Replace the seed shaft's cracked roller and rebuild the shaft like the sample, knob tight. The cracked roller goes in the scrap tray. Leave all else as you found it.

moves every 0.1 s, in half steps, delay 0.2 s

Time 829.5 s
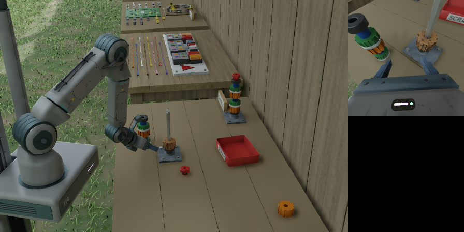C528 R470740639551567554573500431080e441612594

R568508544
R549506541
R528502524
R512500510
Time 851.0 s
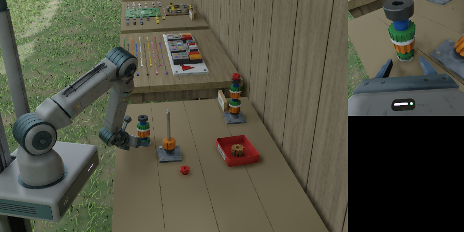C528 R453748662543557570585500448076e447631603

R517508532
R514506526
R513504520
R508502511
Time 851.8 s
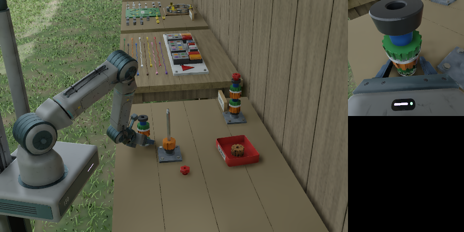C528 R458751671543557570585500448076e447634605

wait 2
R500498500500500500460
R500498500500500500460
R500500500500500500460
R500500500500500500490
R500492500500500500490
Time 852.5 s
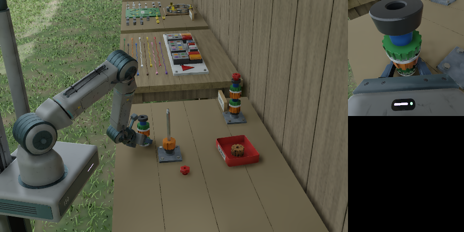C528 R458751671543557570585500448056e447634605

R500480500500500500490
R502458498
R503436495
R507416493502502500500
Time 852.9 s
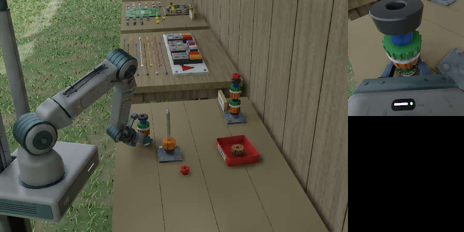C528 R458747671542558570585500448056e446630603

R510406488502504500500
R514400486500504500500
R518400485500504500500
R520400483500506500500
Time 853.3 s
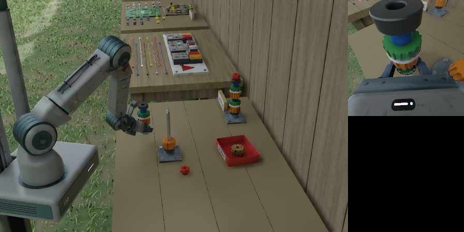C528 R460730669544558569584500446056e441614596

R520400483
R520400483500504498500
R519400481500506498500
R523404478502508500500
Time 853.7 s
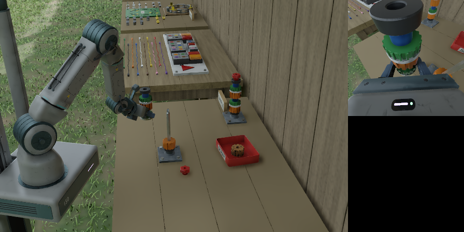C528 R464710666546558567583500444056e432598585

R530406473502508500500
R543416463500510500500
R553428451500514500500
R564450441500516500500
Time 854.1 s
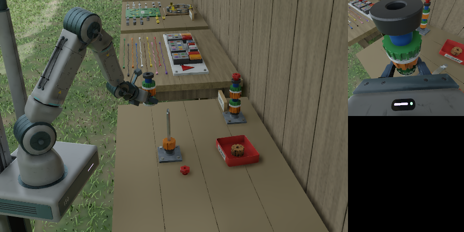C528 R470691660550557565579500439056e421586574

R573474436500518500500
R569498439500518500500
R557514449500516500500
R535524466500510498500
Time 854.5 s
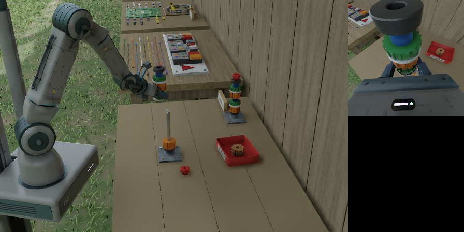C528 R483685648557558558571500430056e419583567

R518526483
R503520495
R500510500
hold
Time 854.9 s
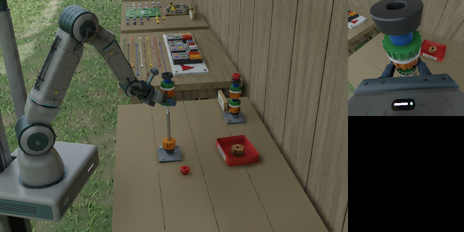C528 R488690643560558556568500427056e423585568

hold
R498498498
hold
hold
hold
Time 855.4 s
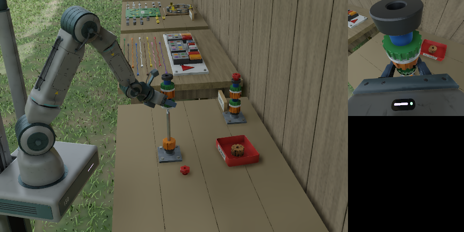C528 R488690644560558556568500427056e423585568

R498504500
R498512502
R498522502
R498524500
R498526498
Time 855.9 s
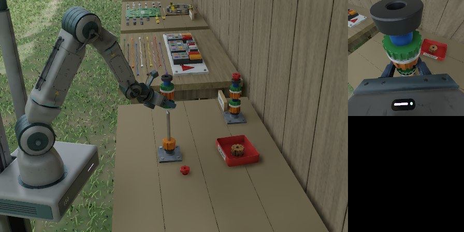C528 R488693644560558556568500427056e425587569

R500524498
R500526500
R500522500
hold
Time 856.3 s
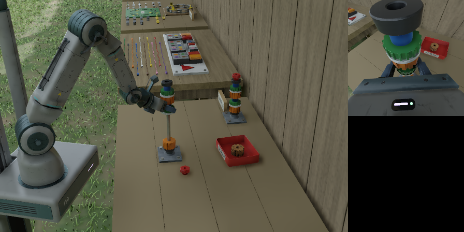C528 R488698644560558556568500427056e429590571

R500502498
hold
hold
hold
R498512500
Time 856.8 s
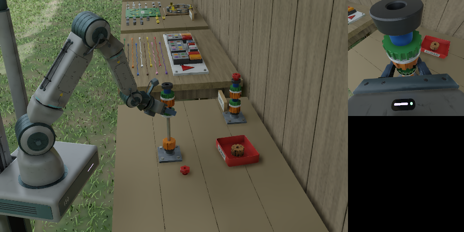C528 R488700644560558556568500427056e430591572

R498526500
R500538500
R500540500
R500542498
R500542498
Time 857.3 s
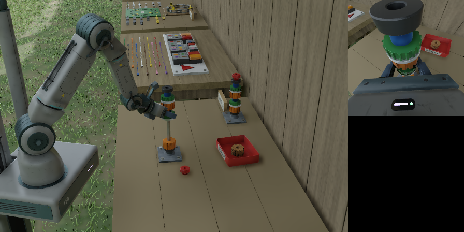C528 R488706644560558556568500427056e435595575

R500542498
R500542500
R500542500
R500542498
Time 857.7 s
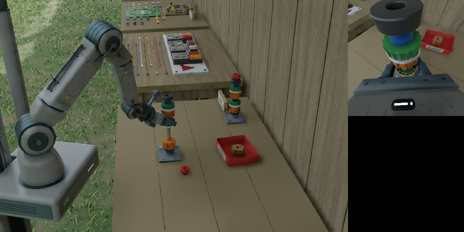C528 R488715644560558556568500427056e441601578

R500542498
R500542500
R500540500
R500536500502502500500
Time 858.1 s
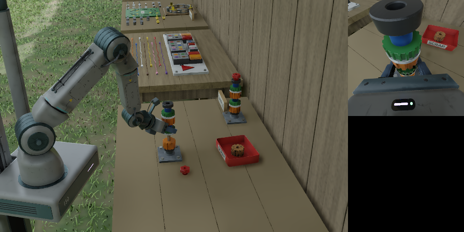C528 R488724644560557556568500427056e447609581

R500528498
R500520498
R500510498
hold
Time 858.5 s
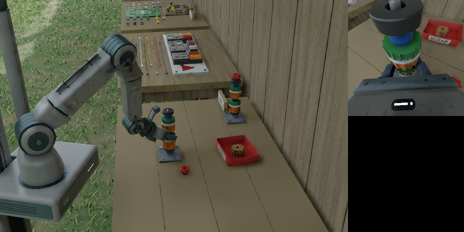C528 R488731644560557556568500426056e450614583

hold
R500500500500500500520
hold
hold
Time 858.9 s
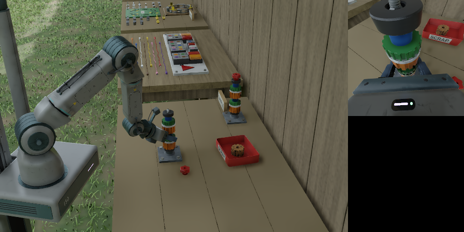C528 R488732644561557556568500426067e450615583

hold
R491498493
R479494481
R464490463498500502500
R449486443496500503500
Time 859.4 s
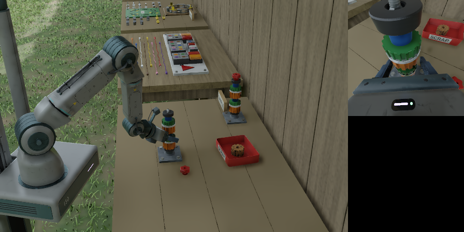C528 R487732643560557556568500426076e450614583

R457490434491504509500
R488500435481508521500
R523512442475512532500
R542518447471514537500
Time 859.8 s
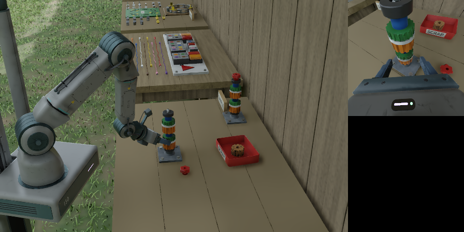C528 R479729632559562552566500425076e446607578

R547520450470514539500
R548520454470514539500
R548518456472514539500
R546518456472514541500
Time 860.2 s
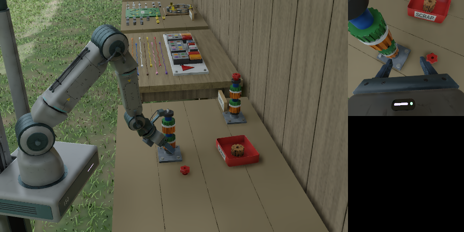C528 R487733621544584532559500419076e442602577

R546516456474514542500
R544514457474514542500
R540514457478512540500
R533512463481510533500
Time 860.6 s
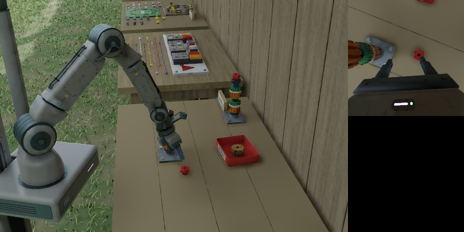C528 R496736613520597513551501414076e440607588

R522508472487508522500
R508504487494504511500
hold
hold
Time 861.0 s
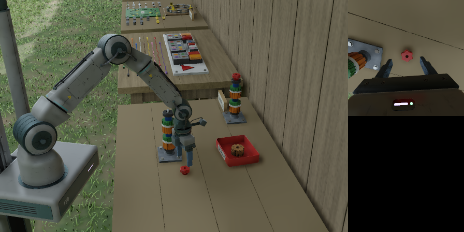C528 R503738606500600500545500411076e445614591

hold
hold
R500516500500500500488
R500536500
R498552500
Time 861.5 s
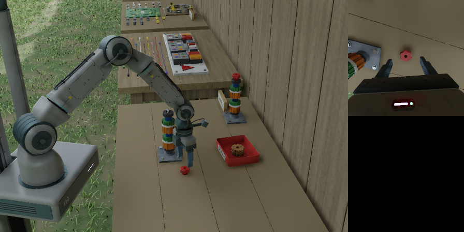C528 R502738606500600500545500411076e445615591

R500552500500502500500
R498546500
R500538500
R500522500
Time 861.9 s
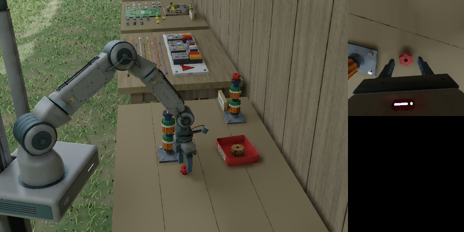C528 R502748606500600500544500410064e449621593

R500508498
hold
hold
hold
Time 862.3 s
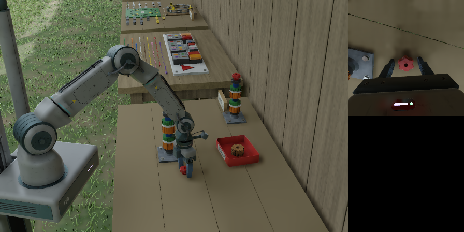C528 R502752606500600500544500410064e450623593

R500500500500500500460
R500500500500500500460
R500500500500500500460
R500500500500500500490
R500488500500500500490
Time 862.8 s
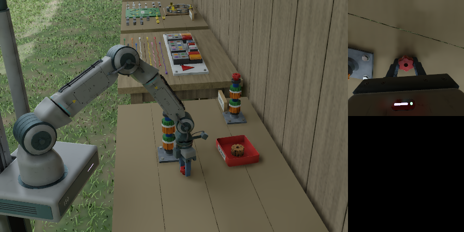C528 R502752606500600500544500410037e450623593

R500470500500500500490
R498444502500488500500
R495420507500468500500
R494406513500444500500
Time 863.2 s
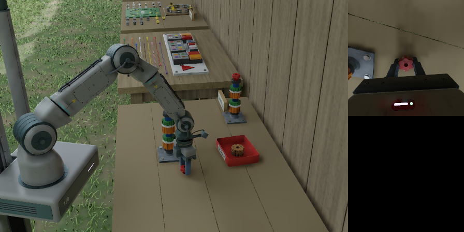C528 R502748606500600500544500410037e448620592

R491404520500424500500
R489408522500412500500
R490410524500406498500
R489410522500406498500e473452470
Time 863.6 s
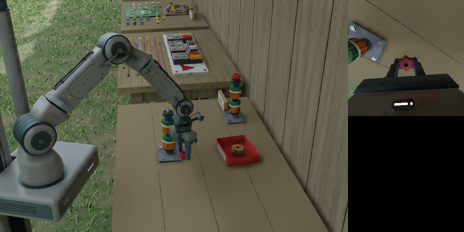C528 R501730609500600500577500437037e443607585

R490410524498406500500
R490410524498408500500
R490412524500408500500
R488416524500406500500
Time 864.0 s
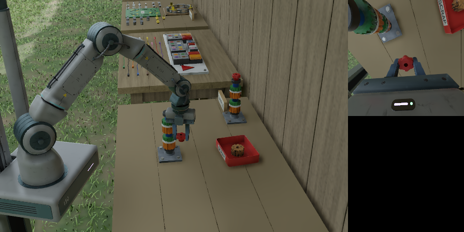C528 R499712614500600500600500498037e437598579

R486424526500406500500
R487436530500406498500
R485446535500406498500
R482456537500406500500
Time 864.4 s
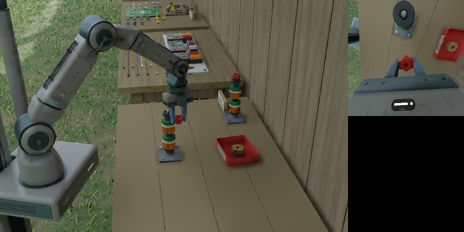C528 R496695619500600500581500559037e434593573

R480466542500408500500e498500500
R479478546500408500500
R477488550500406500500
R477496550500406500500
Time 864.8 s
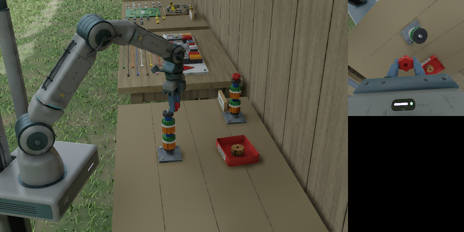C528 R493687627500600500528500596037e434593572

R477500550500406498500
R477506546500414498500
R480520540500428500500
R488534526500450500500
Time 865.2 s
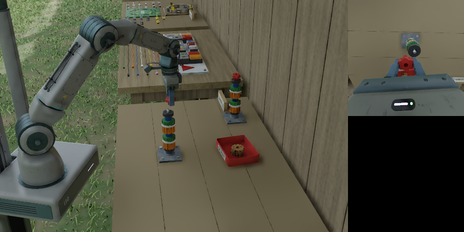C528 R488686637500600500463500593037e437596574

R496538513502476500500
R497528505
R500514498
R500504498500500500500
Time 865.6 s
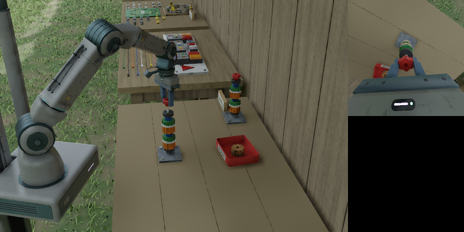C528 R486693642500600500438500578037e440599575

hold
R500498500
hold
hold
hold
